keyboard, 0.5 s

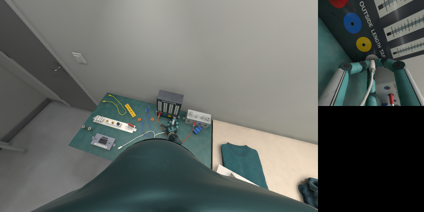R 142 862 430, 33 13 94, 79 -57 -19, 3, tips 0 -9 149, 15 8 149, -2 1 147. Base. Camera 1713, 0 83 55, 100 0 0

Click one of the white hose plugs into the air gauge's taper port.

> w1 x2 thumb 0 -22 14 index 21 21 18 middle -21 11 17
